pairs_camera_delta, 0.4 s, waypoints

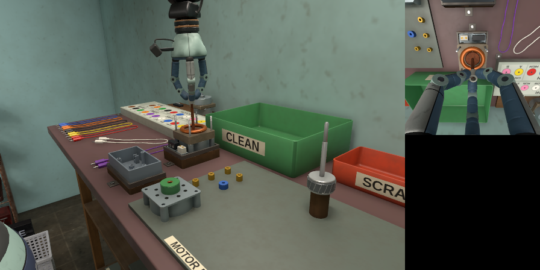R -29 -104 731, 6 95 30, -9 -30 95, 9, tips 0 -12 147, 13 7 147, -10 6 147. Base. Camera 300, -5 -95 -31

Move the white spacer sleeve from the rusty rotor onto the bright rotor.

position x=+12 y=-49 z=-38 rotation rx=-0.1 ry=+0.0 rz=+0.1 grip=-9 thumb thumb_x=+0 thumb_y=+7 thumb_z=-3 index index_x=-8 index_y=-5 index_z=-4 middle middle_x=+8 middle_y=-5 middle_z=-4
